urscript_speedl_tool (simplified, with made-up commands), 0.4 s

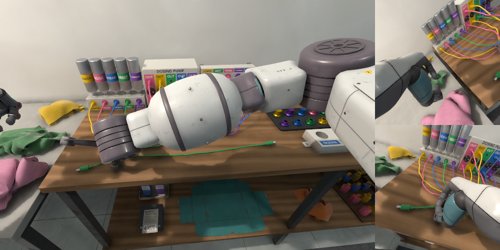R -233 444 376, -31 95 0, -1 -1 100, 0, tips 23 49 135, 28 64 136, 9 56 78. L -518 308 379, 0 100 0, -9 0 -100, 5, tips 24 -40 133, 27 -76 136, 9 -54 93. Base. Head -5 38. Camera 1247, 0 62 79, 100 0 0

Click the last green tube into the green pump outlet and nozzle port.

right: speedl(in_tool([0.003, 0.000, -0.008, 0.00, 0.00, 0.00]), a=5)
right: rq_move(244)
right: set_thumb([-0.009, -0.087, 0.037])
right: set_index([-0.016, 0.087, 0.039])
right: set_middle([0.000, -0.004, 0.031])
left: speedl(in_tool([0.000, 0.000, 0.000, 0.00, 0.00, 0.00]), a=5)
left: rq_move(245)
left: set_thumb([0.000, 0.000, 0.000])
left: set_index([0.000, 0.000, 0.000])
left: set_middle([0.000, 0.000, 0.000])
set_base([0.000, 0.000, 0.000])
set_head([0.00, 0.00])
